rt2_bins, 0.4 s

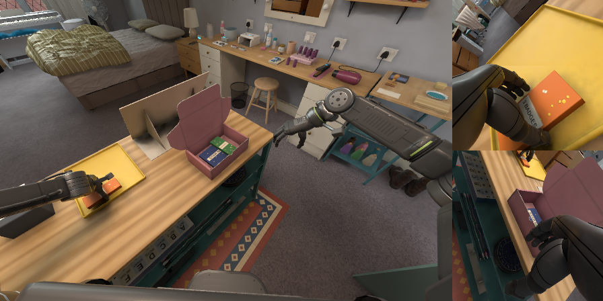R 536 -205 972, 0 0 -100, 11 99 0, 64, tips 13 1 104, 18 78 105, 4 78 105, -10 79 102, -23 79 90. L 407 496 818, 0 0 -100, -67 -75 0, 65, tips 13 -1 105, 17 -78 105, 3 -78 105, -10 -78 102, -23 -77 91. Base. Camera 129 -7 1402, 65 4 -76, 5 -100 -1

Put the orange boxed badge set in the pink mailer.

0 128 128 128 128 128 128 51 128 128 128 128 128 128 128 128 128 128 128 128 128 128 128 127 126 127 128 128 128 51 128 129 128 128 128 128 128 129 128 128 128 128 128 128 128 128 128 128
